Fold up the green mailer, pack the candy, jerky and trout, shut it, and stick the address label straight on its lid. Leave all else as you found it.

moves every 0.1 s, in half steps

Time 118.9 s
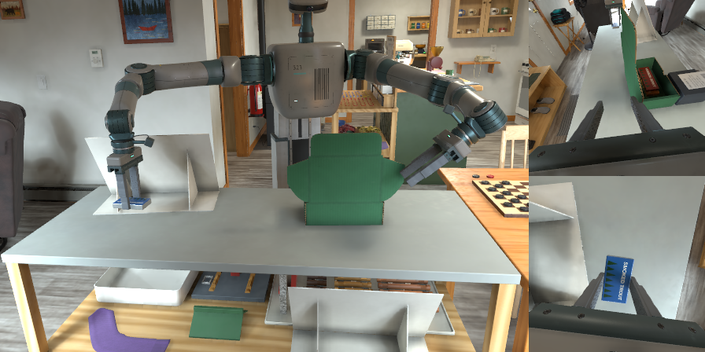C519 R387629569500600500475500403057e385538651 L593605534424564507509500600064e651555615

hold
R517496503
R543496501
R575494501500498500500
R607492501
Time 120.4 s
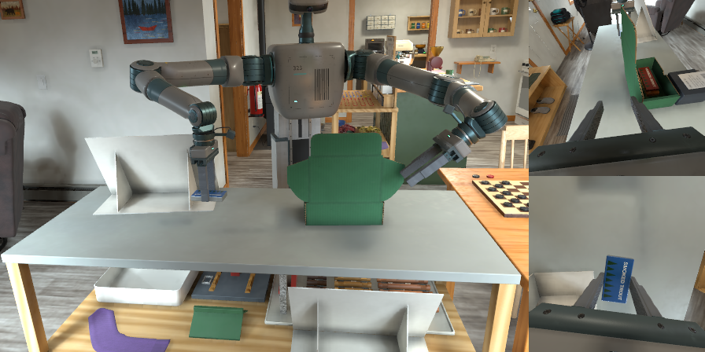C519 R449627572500600499479499402057e394535634 L593605534424564507509500600064e651555615

R640492520498496499500
R640492520498496499500e562490420
R640490520498496499500e571490416
R640490520498496499500e579488414
R640490520498496499500e589492413
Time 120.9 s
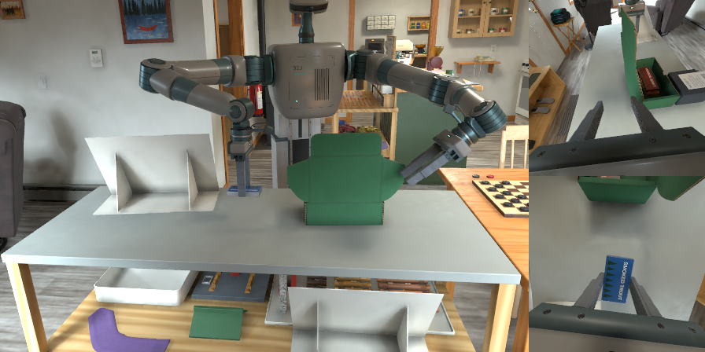C519 R480626576499600498482498402057e407533617 L593605534424564507509500600064e651555615

R641492519499496497500e598494413
R641492516501494498500
R641492516501494498500
R640492513500494500500
R641492511498494499500
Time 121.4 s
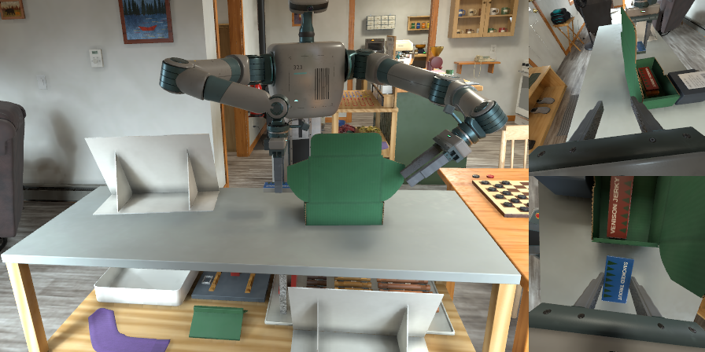C519 R509625579499600499486498401057e428532601 L593605534424564507509500600064e651554615

R641492507e624500435
R640494504501494498500e628500442
R640494497501494498500e635500448
R640496492501494498500
R638502489500494500500
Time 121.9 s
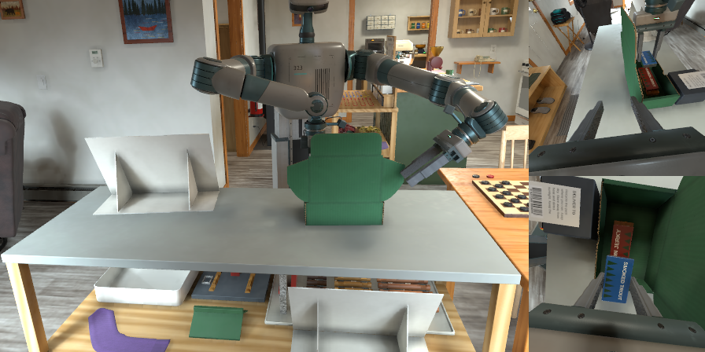C519 R538624578500600499490499401057e454532589 L593605534424564507509500600064e652555615

R634508482501494498500
R611528483501494498500
R573554489
R534568497
R510564499
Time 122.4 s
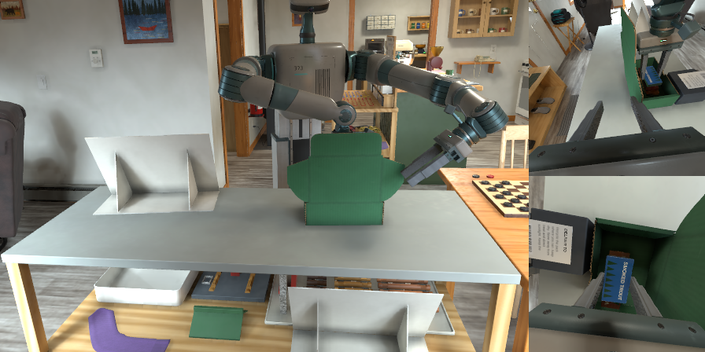C519 R556631575500600500493500400057e475539584 L594605534423564507509500600064e652555615

R500544500498500499512
R499522502
hold
hold
R495484501
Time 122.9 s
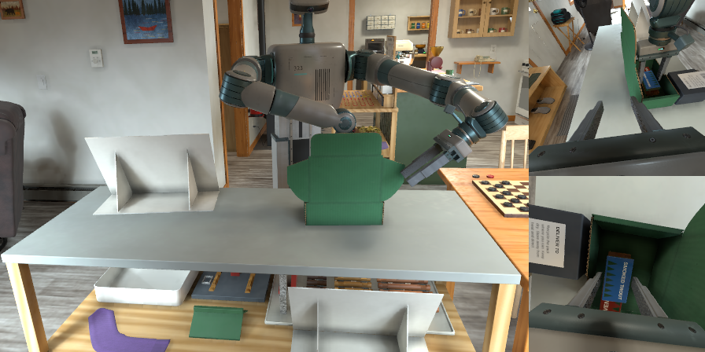C519 R556637575500600500493500400069e476542584 L594605534423564507509500600064e652555615

R489454503
R476424505499500497500e468452503 Le485500494
R458404508499500493497e435442509
R436400507498500483493e394446520
R416406510499500469500
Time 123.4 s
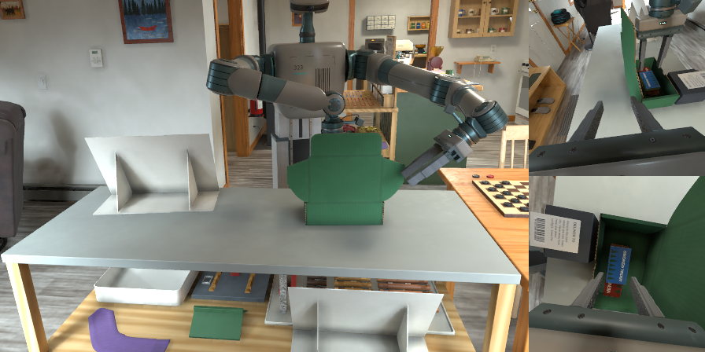C519 R549621576506600499493499400062e466533586 L594605534423564507509500600064e652555615

R403414509499500461495
R396418509498500455500
R395420511497500452495
R394420513497500452500
R399422504497500452496e329516621
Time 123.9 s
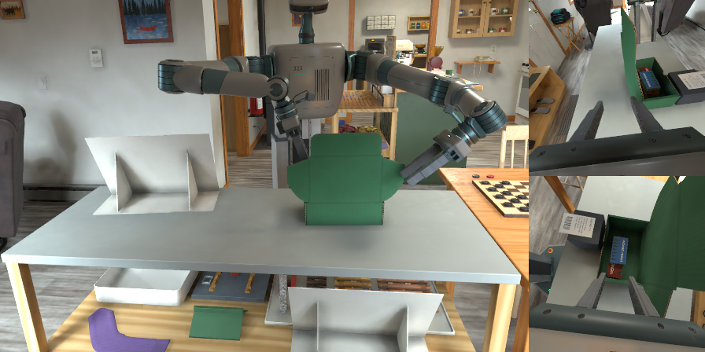C519 R530606577534594497493500400052e425533602 L593605534424564507509500600064e652555615

R405424489497500452500
R419430461497500452500
R431436431497500452500
R450446407497500452500
R465454395496500451500
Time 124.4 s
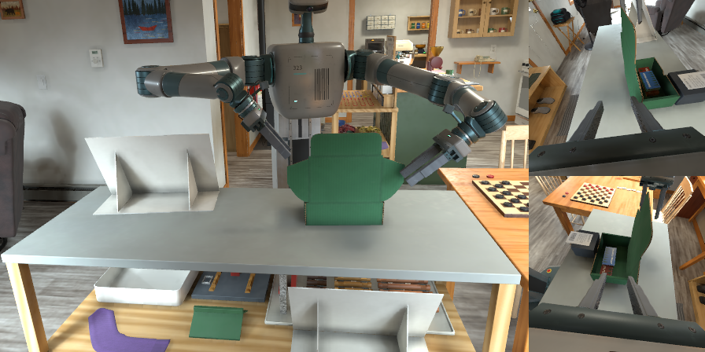C519 R513592566566575496493501400048e402538623 L593605534424564507509500600064e651555615

R498480407495500460500
R539514432496502475500
R578548460497502489497
R603568481e565530434
R604574491498500499497e565530438
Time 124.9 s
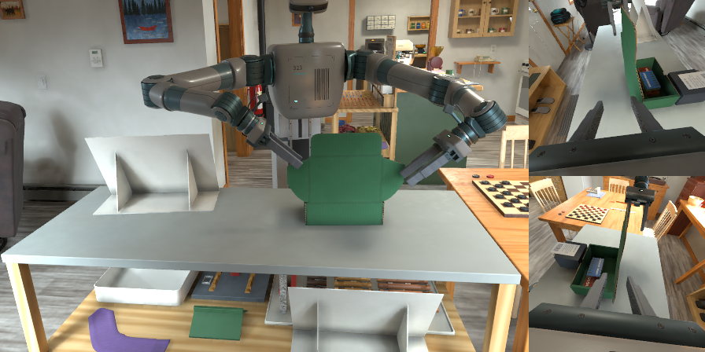C519 R523598554576564495493501400042e408546617 L593605534424564507509500600064e651555615

R594568496
R567550499
R540528502
hold
hold
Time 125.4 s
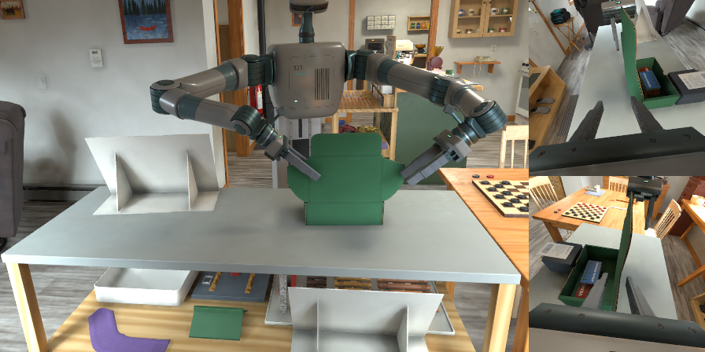C519 R534606553577564495493500400042e416550610 L593605534424564507509500600064e651555615

R501498503499500502460
R501498503500500500460
R502498501500500500460
hold
R501498503500500500472
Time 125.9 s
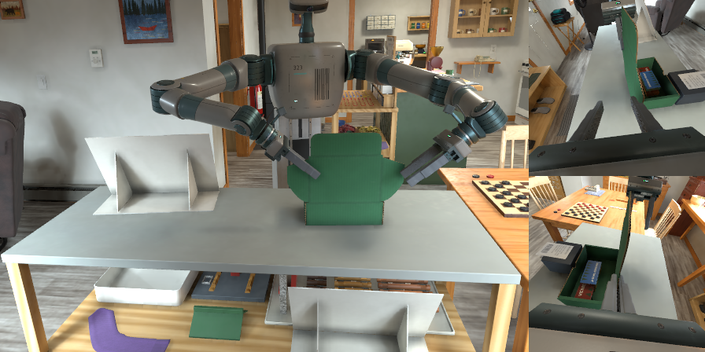C519 R534606553577564494493500400002e416550610 L593605534424564507509500600064e651555615

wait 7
R498498503
hold
hold
L503500527500498500500
L504500550500496500500
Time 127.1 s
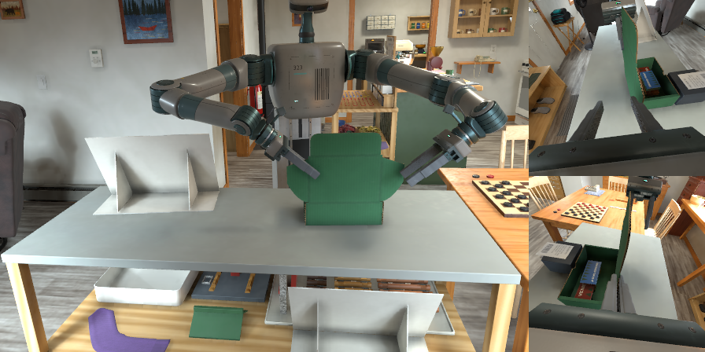C519 R534606553577564494492500400002e416550610 L593605535424564507509500600064e653555616

L501500574
L495498585
L478498587
L459498580
L438498564
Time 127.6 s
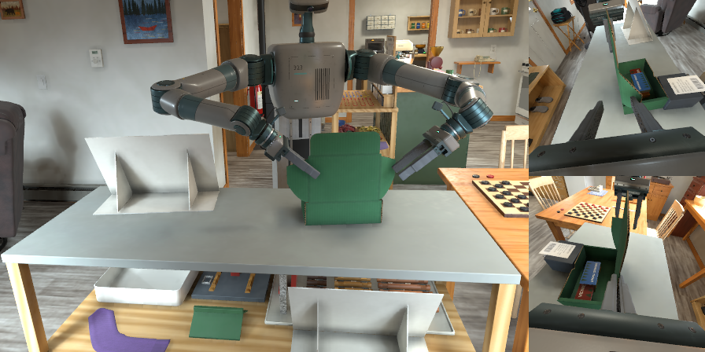C519 R534606554577564496495500400003e416551610 L591605550424564505507501600063e670558628

L425498542
L417496520e476500482
L414496502
L422496488
L435498484
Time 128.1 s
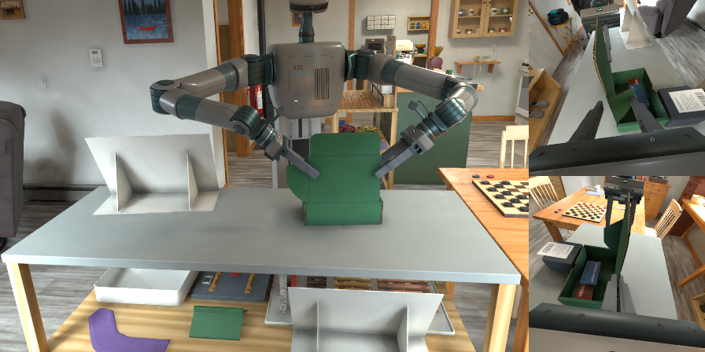C519 R534606553577564495493500400002e416550610 L575605554424564506508500600064e667558625

L459498488500498500500
L478498494
hold
hold
hold
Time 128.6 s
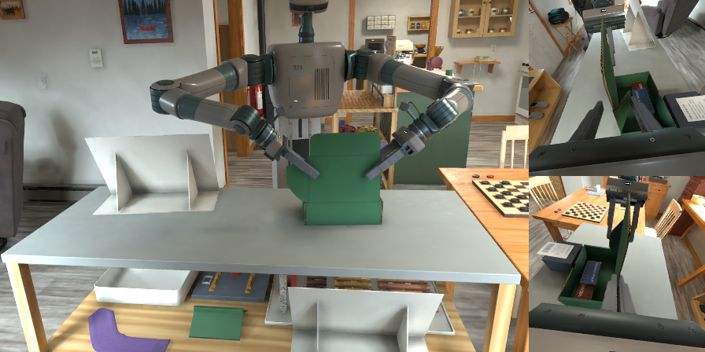C519 R534606553577564495493500400002e416550610 L569605552424564506507500600064e663558623

L502498501499500502460
L501498503500500500460
L502498501500500500460
L502498501500500500476
hold
